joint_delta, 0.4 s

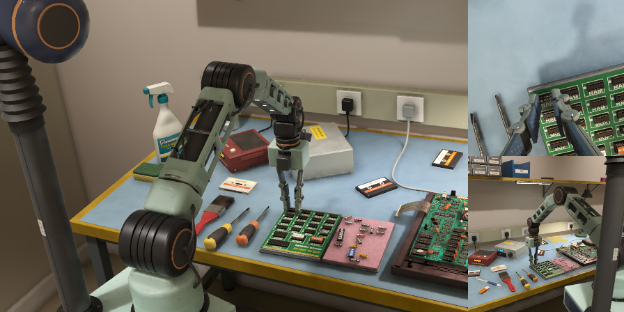R joints -12 55 3 72 -3 53 0, 626 145 863, 0 0 -100, 27 -96 0, 19. Torso joints 376. Base. Camera -585 -769 1815, 65 60 -46, 63 -77 -10

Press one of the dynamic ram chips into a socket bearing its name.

R500496500502500502500510 B500500500
